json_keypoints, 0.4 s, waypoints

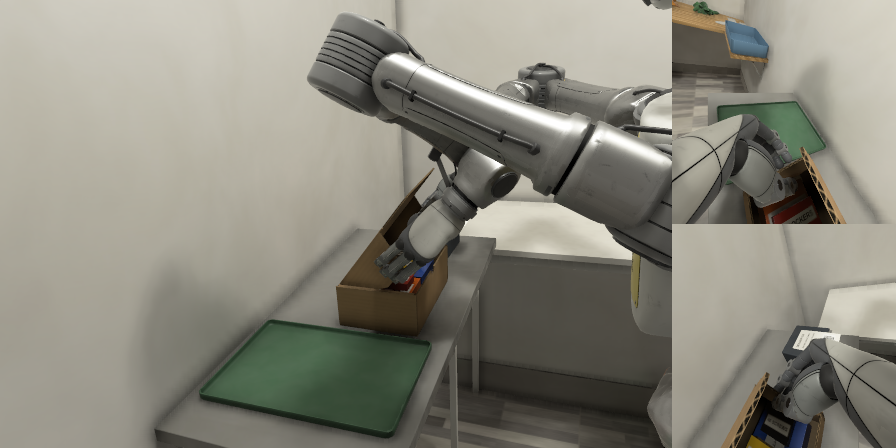R 577 -199 153, 64 41 -65, 28 -91 -30, 0, tips 17 40 134, 24 55 134, 7 56 135, -11 55 131. L 556 17 152, 71 -28 -64, -10 -95 31, 22, tips 16 -32 134, 24 -70 134, 7 -70 135, -11 -72 131. Base. Camera 153 867 565, 48 -81 -34, -87 -48 -9
{"right": {"points": [500.1, -248.1, 230.3, 574.4, -190.0, 155.6, 580.1, -208.2, 149.7], "thumb": [16.9, 40.4, 134.2], "index": [24.2, 55.3, 134.3], "middle": [7.1, 56.1, 134.6], "ring": [-11.4, 54.8, 131.3]}, "left": {"points": [470.3, 50.6, 228.5, 554.0, -2.9, 158.0, 558.1, 36.7, 145.2], "thumb": [15.5, -32.0, 134.2], "index": [24.2, -70.2, 134.4], "middle": [6.7, -69.8, 134.7], "ring": [-11.5, -72.0, 131.4]}, "base": [0.0, 0.0, 0.000]}

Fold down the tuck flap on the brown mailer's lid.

{"right": {"points": [501.5, -249.3, 229.7, 575.6, -190.5, 155.1, 581.3, -208.8, 149.1], "thumb": [17.9, 69.3, 121.2], "index": [22.7, 47.6, 131.0], "middle": [5.9, 46.1, 129.6], "ring": [-11.1, 51.4, 129.8]}, "left": {"points": [463.3, 53.2, 234.9, 546.9, -1.4, 164.8, 551.1, 40.6, 151.2], "thumb": [15.6, -31.1, 134.1], "index": [24.7, -71.2, 135.3], "middle": [6.7, -70.5, 135.7], "ring": [-11.5, -71.9, 131.1]}}
